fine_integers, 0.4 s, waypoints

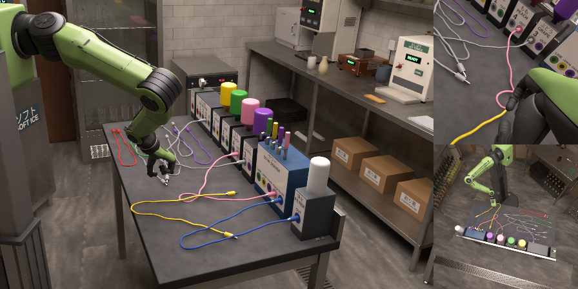R 231 -412 117, -3 13 -99, 69 -72 -12, 7, tips 17 31 107, 18 63 108, 6 43 74, -10 40 66. Base. Camera -1016 -733 845, 90 9 -42, 12 -99 4
23116,-41195,11660,-27942,-11147,-310,721,1742,3106,10656,1784,6310,10785,637,4343,7426,-975,4045,6564,0,0,0

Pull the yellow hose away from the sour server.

23071,-43944,8824,-24146,-14432,-2251,730,1736,3100,10656,1713,6259,10793,628,4357,7465,-1022,4009,6574,18,0,0
